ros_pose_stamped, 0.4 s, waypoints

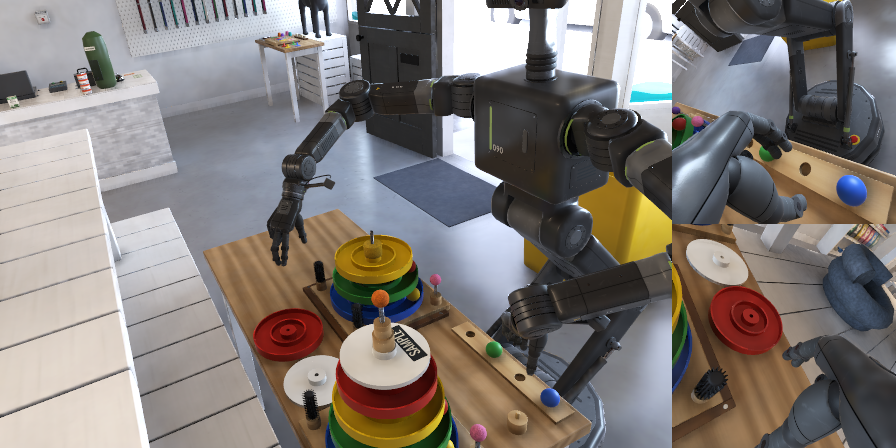R 560 -271 133, 0 0 -100, 81 59 0, 96, tips 15 -11 123, 24 105 125, 6 105 126, -10 40 66, -21 39 60. L 291 318 96, 0 -1 -100, 63 77 0, 49, tips 15 -14 125, 24 -79 126, 6 -79 125, -10 -40 66, -22 -39 60. Base. Camera 890 880 845, -33 -81 -48, -90 42 -10
right_pose: {position: {x: 0.5597, y: -0.2715, z: 0.1326}, orientation: {x: 0.451, y: 0.893, z: -0.001, w: 0.001}}
right_gripper: {position: 0.0960}
right_thumb: {thumb_x: 0.0149, thumb_y: -0.0107, thumb_z: 0.1235}
right_index: {index_x: 0.0235, index_y: 0.1047, index_z: 0.1247}
right_middle: {middle_x: 0.0064, middle_y: 0.1045, middle_z: 0.1257}
right_ring: {ring_x: -0.0101, ring_y: 0.0402, ring_z: 0.0658}
right_little: {little_x: -0.0210, little_y: 0.0393, little_z: 0.0596}
left_pose: {position: {x: 0.2909, y: 0.3180, z: 0.0965}, orientation: {x: 0.335, y: 0.942, z: -0.003, w: 0.002}}
left_gripper: {position: 0.0494}
left_thumb: {thumb_x: 0.0147, thumb_y: -0.0142, thumb_z: 0.1246}
left_index: {index_x: 0.0238, index_y: -0.0786, index_z: 0.1257}
left_middle: {middle_x: 0.0062, middle_y: -0.0786, middle_z: 0.1254}
left_ring: {ring_x: -0.0099, ring_y: -0.0400, ring_z: 0.0663}
left_little: {little_x: -0.0216, little_y: -0.0388, little_z: 0.0598}
base: {forward: 0.0000, left: 0.0000, turn_left: 0.000}

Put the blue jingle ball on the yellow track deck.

right_pose: {position: {x: 0.5596, y: -0.2714, z: 0.1327}, orientation: {x: 0.451, y: 0.893, z: -0.001, w: 0.001}}
right_thumb: {thumb_x: 0.0150, thumb_y: -0.0113, thumb_z: 0.1233}
right_index: {index_x: 0.0240, index_y: 0.1042, index_z: 0.1242}
right_middle: {middle_x: 0.0063, middle_y: 0.1047, middle_z: 0.1257}
right_ring: {ring_x: -0.0102, ring_y: 0.0402, ring_z: 0.0653}
right_little: {little_x: -0.0215, little_y: 0.0393, little_z: 0.0591}
left_pose: {position: {x: 0.2785, y: 0.3684, z: 0.0633}, orientation: {x: 0.356, y: 0.935, z: 0.001, w: -0.001}}
left_gripper: {position: 0.0497}
left_thumb: {thumb_x: 0.0154, thumb_y: -0.0138, thumb_z: 0.1246}
left_middle: {middle_x: 0.0061, middle_y: -0.0789, middle_z: 0.1254}
left_ring: {ring_x: -0.0099, ring_y: -0.0400, ring_z: 0.0659}
left_little: {little_x: -0.0214, little_y: -0.0388, little_z: 0.0599}
base: {forward: -0.0001, left: 0.0001, turn_left: 0.000}
